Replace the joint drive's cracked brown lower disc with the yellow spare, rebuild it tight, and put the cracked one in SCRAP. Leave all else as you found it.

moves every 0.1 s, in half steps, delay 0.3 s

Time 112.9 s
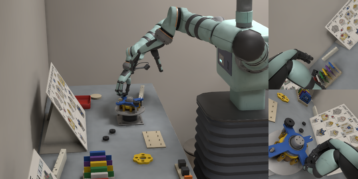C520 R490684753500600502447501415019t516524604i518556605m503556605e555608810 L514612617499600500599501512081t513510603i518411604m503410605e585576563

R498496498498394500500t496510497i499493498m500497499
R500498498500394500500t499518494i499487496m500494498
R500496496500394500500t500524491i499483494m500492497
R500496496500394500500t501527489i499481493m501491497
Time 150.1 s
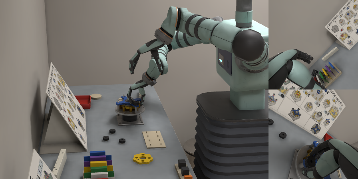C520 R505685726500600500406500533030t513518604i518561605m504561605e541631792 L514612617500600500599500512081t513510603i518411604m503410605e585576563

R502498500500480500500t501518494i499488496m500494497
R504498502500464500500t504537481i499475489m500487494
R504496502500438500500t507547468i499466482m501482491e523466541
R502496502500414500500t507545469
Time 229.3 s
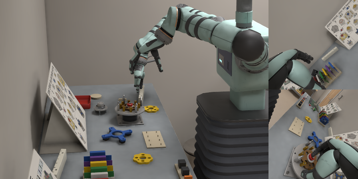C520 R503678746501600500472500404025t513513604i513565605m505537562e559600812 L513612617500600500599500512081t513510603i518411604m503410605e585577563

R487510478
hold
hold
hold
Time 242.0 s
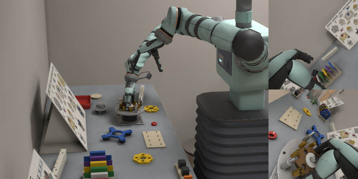C520 R498695741500600500468500405048t512499605i512583606m506537561e548612805 L514612617500600500599500512081t513510603i518411604m503410605e585577563

hold
hold
R502492500m500500497
R502488500e496490496
R502480500
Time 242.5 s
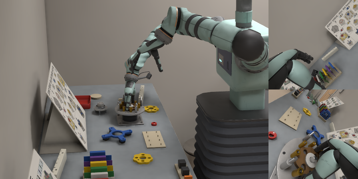C520 R498695741500600500468500405048t512499605i513582606m506537557e548612805 L514612617500600500599500512081t513510603i518411604m503410605e585577563

R502472500
R504470500i499493501m500501499
R502466498
R500458498
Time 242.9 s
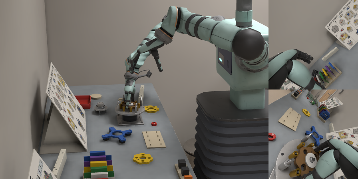C520 R498691741500600500468500405048t512499605i513582606m506537554e548608805 L514612617500600500599500512081t513510603i518411604m503410605e586576563

R502452500
R502458500
R502470500
R502484500
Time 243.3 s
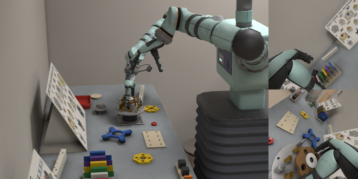C520 R498683741500600500468500405049t512499605i512582606m506538553e550604807 L514612617500600500599500512081t513510603i518411604m503410605e586576563

R502494500
hold
hold
R500490506500502500500
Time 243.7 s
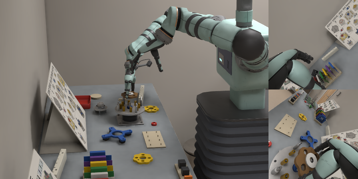C520 R498679741500600500468500405049t512499605i512582606m506538553e551602807 L514612617500600500599500512081t513510603i518411604m503410605e586576563

R496484518500506500500
R491488536500512500500
R485494554500518500500
R478496575500522500500
R476500587500526500500
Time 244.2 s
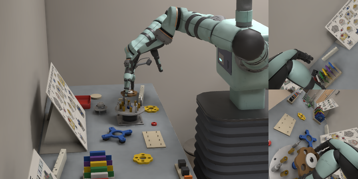C520 R496678745500600500464500407049t513499605i512582606m506538553e553601809 L514612617500600500599500512081t513510603i518411604m503410605e586576563

R474508589500528500500e518494512
R474520585502528502500e514500508
R480544571502522502500
R485566554500516500500
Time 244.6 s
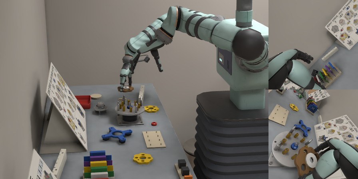C520 R491679763501600499447500415049t513499605i512582606m506538553e558600812 L514612618500600500599500512081t513510603i518411604m503410605e586576563

R489578542500514500500
R491580536502512502500
R493574528502510502500
R496560518502508502500
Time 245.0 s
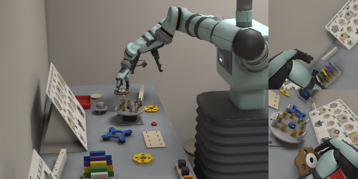C520 R487692776501600499435500424049t512499605i512582606m506538553e558608812 L514612618500600500599500512081t513510603i518411604m503410605e586576563

R500544508
R502530500
R502518498
R502512498500500500500
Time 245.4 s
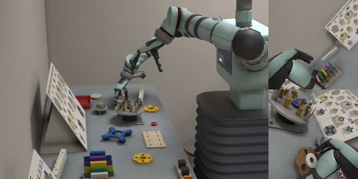C520 R486706781500600500431500427049t513499605i512582606m506538553e557619810 L514612618500600500599500512081t513510603i518411604m503410605e586576563

R502506500
hold
R502496498
hold
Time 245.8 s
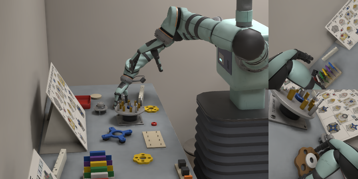C520 R486710781500600500431500428049t513499605i512582606m506538553e557622809 L514612618500600500599500512081t513510603i518411604m503410605e586576563

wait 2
Rt500504501i501496501
Rt501500500i500499500
Rt500499500i500501500
Rt500499500i500502500
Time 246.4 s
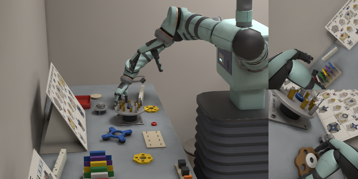C520 R486710781500600500431500428049t512499605i512582606m506538553e557622809 L514612618500600500599500512081t513510603i518411604m503410605e586576563

Rt500498500i500502500
Rt500497500i500502499
Rt500495499i500503499m500499503
Rt500496499m500500505
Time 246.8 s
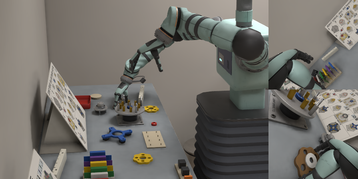C520 R486710781500600500431500428052t513497605i512585605m506538553e557622809 L514612618500600500599500512081t513510603i518411604m503410605e586576563

Rm500500505
Rm500500505
Rt500499500m500499504
hold
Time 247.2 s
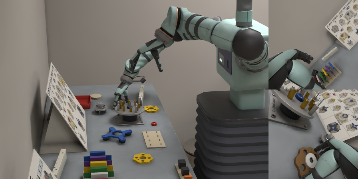C520 R486710781500600500431500428058t513492604i512588604m506537557e557622809 L514612618500600500599500512081t513510603i518411604m503410605e585576563

Rm500500502
hold
hold
hold
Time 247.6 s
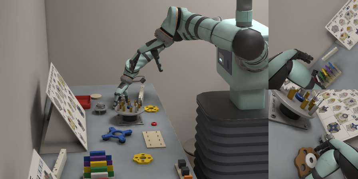C520 R486710781500600500431500427059t512491604i512588604m506537562e557622809 L514612618500600500599500512081t513510603i518411604m503410605e585576563

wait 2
R502490500
R502478500
R502458500
R502438498
R502422498
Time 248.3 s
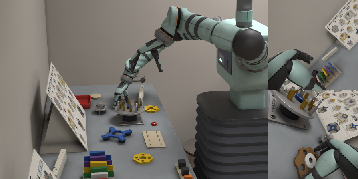C520 R486707781500600500431500428059t512491604i512588604m506537562e557620810 L514612618500600500599500512081t513510603i518411604m503410605e585576563

R502408500
R502408500
R502418498
R502436498
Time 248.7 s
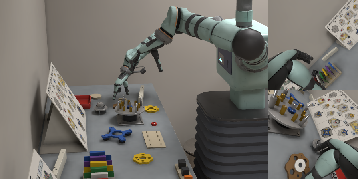C520 R485692781500600500431500428059t513491604i512588604m506537562e560609813 L514612618500600500599500512081t513510603i518411604m503410605e586576563

R502456500
R502474500
hold
hold
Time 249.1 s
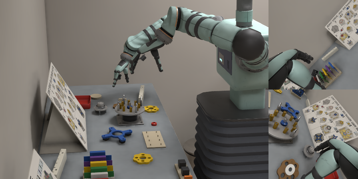C520 R486679781500600500431500428059t513491604i512588604m506537562e563601815 L514612617500600500599500512081t513510603i518411604m503410605e585576563

hold
B500500503
B500499510
B500497521
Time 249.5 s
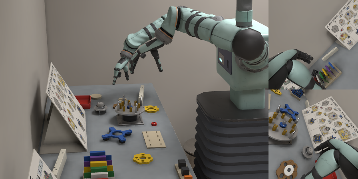C520 R486678781500600500431500428059t513491604i512588604m506537562e563601815 L514612618500600500599500512081t513510603i518411604m503410605e585576563

B500495533
B500493543
B500492552
B500491561
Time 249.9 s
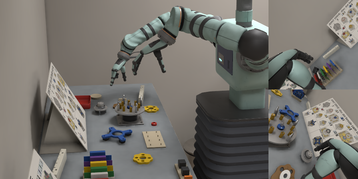C520 R479678772500600500437500422059t513491604i512588604m506537562e555601813 L519612611500600500598500520081t513510603i518411604m503410605e593576563

B500490567
B500490572
B500489576
B500489577
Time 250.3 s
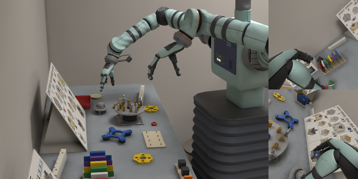C520 R466678752500600500451500413059t513491604i512588604m506537562e533601804 L533612600500600500594500535081t513510603i518411604m503410605e616576565

B500489577
B500489575
R502496500 B500490571
B500491566
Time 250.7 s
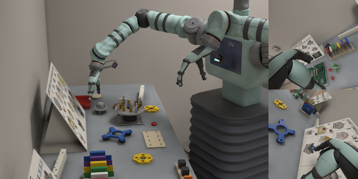C520 R455678720500600500472500404059t513491604i512588604m506537562e508601786 L555612588499600500583500556081t513510603i518411604m503410605e644576573

B500491559
B500492551
B500494541
B500496531
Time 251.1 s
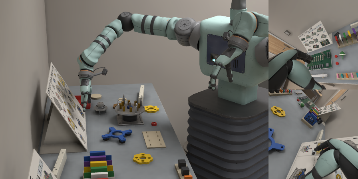C520 R452678689500600500494500400059t513491604i512588604m506537562e490601767 L578612582499600500568500573081t513510603i518411604m503410605e666576586

B500497520
B500499509
hold
hold
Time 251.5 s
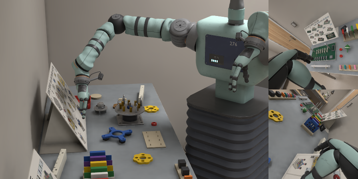C520 R452678677500600500502500400059t513491604i512588604m506537562e483601756 L587612581500600500562500578081t513510603i518411604m503410605e676576593

hold
hold
R510500496500492500500
R522504489500482500500
R536508483500470500500
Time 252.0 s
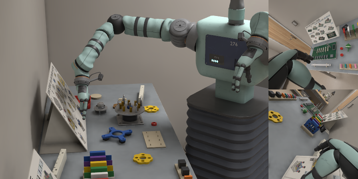C520 R452678677500600500503500400059t513491604i512588604m506537562e483601755 L588612581500600500562500579081t513510603i518411604m503410605e677576594

R547514475500460500500
R561520467500446500500
R575524460500436500500
R579524458500430500500
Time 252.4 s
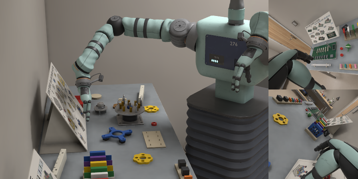C520 R458679674500600500520500402059t513491604i512588604m506537562e482604752 L587612581500600500562500579081t513510603i518411604m503410605e677576594

R581524456500428500500e492538430
R583526456500428500500e496536422
R583526456500428500500e502538416
R583526456500428500500
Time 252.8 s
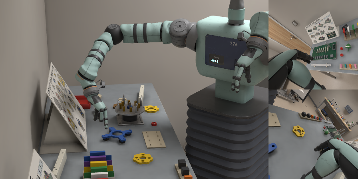C520 R476686663500600500570500428059t513491604i512588604m506537562e480613741 L587612581500600500562500579081t513510603i518411604m503410605e677576594

R583526456500428500500
R579524458500430500500
R575522460500434500500
R565518466500444500500
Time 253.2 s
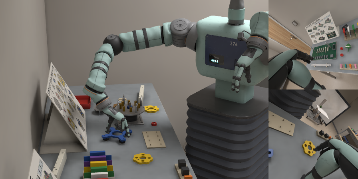C520 R491692654500600500595500469059t513491604i512588604m506537562e481622722 L587612581500600500562500579081t513510603i518411604m503410605e677576594

R551514475500456502500
R536510483500470502500
R522504489500482500500
R510500498500492500500
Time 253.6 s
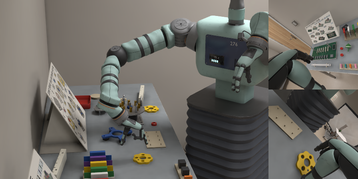C520 R506697646500600500599500516059t513491604i512588604m506537562e487627705 L588612581500600500562500579081t513510603i518411604m503410605e677576594

hold
hold
R500498502500500500500
hold
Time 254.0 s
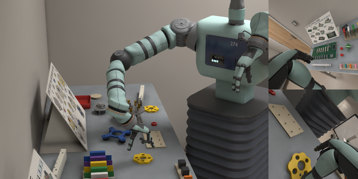C520 R510699643500600500596500528059t513491604i512588604m506537562e489628701 L588612581500600500562500579081t513510603i518411604m503410605e677576594

R502502502
R504510502500498500500
R506522500500496500500e510510486
R506532500e514516484
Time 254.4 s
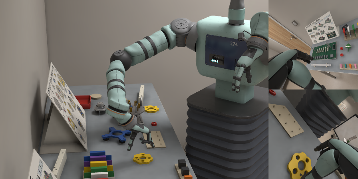C520 R510699643500600500596500528059t513491604i512588604m506537562e489629701 L588612581500600500562500579081t513510603i518411604m503410605e677576594

R502532500500498498500
R502526502
R502520504
R502516504
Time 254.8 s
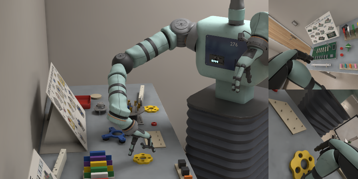C520 R511706643501600501595499530059t513491604i512588604m506537562e492632698 L588612581500600500562500579081t513510603i518411604m503410605e677576594

R500510502
hold
hold
hold
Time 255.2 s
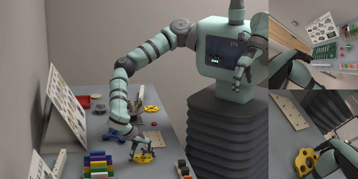C520 R511710643501600501595499530059t513491604i512588604m506537562e494635698 L588612581500600500562500579081t513510603i518411604m503410605e677576594

Rt500504501i500492501
hold
Rt500506501i500493501
Rt500505500i500495500
Rt500502501i500497501
Rt500506501i500493501m500500498
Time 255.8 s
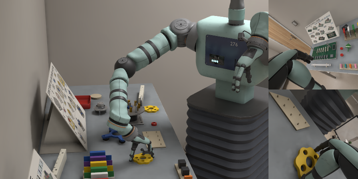C520 R511710643501600501595499530052t513494604i512581605m506537562e494635698 L588612581500600500562500579081t513510603i518411604m503410605e677576594

Rt500509502i500491501m500500497
hold
R500498502i501492501m500500497
hold
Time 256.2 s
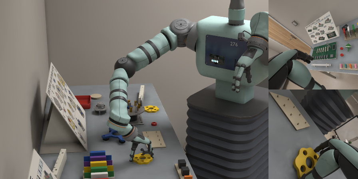C520 R511710643501600501595499530050t513495605i512579606m506537561e494635698 L588612581500600500562500579081t513510603i518411604m503410605e677576594

Rm500500497
hold
hold
R500492502m500500498
R500482502
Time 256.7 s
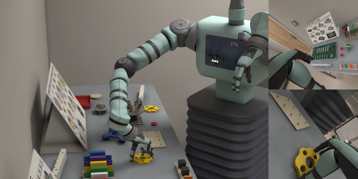C520 R511710643501600501595499530050t513496605i513579606m506537556e494635697 L588612581500600500562500579081t513510603i518411604m503410605e677576594

R502466502
R502450504m500500498
R500436504
R500428502
R500426502
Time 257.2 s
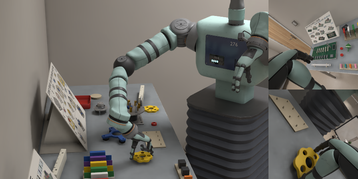C520 R511705643501600500595499530050t513496605i513579606m506537555e491631699 L588612581500600500562500579081t513510603i518411604m503410605e677576594

R500426502e484452502
R500428502
R502432502
R502446502
